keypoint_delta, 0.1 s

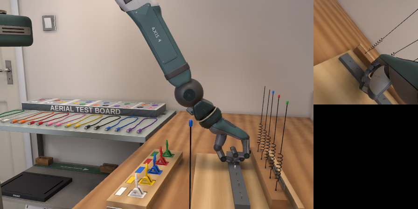R 209 323 795, 6 100 -4, 100 -6 -4, 0, tips 18 38 106, 19 52 108, 6 44 72. Base. Camera 342, 0 19 98, 100 1 0

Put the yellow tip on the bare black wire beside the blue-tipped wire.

R500494500500500500500500500t500500500i500499500m500500500 B500500500
